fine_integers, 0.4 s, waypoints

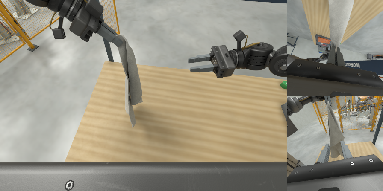R 482 -178 448, 0 98 -18, 100 0 0, 35. L 480 75 551, 0 -71 -71, 100 0 0, 3. Base. Head 0 58. Camera 119 0 819, 53 0 -85, 0 -100 0
48230,-17809,44800,-13350,-13387,-11165,3495,47979,7513,55110,17568,17635,-7232,283,0,0,0,-17,10123

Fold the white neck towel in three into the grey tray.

47965,-17277,44317,-13179,-13391,-11124,3495,47777,7594,55178,18197,17152,-7482,0,25,0,-4,-17,10118
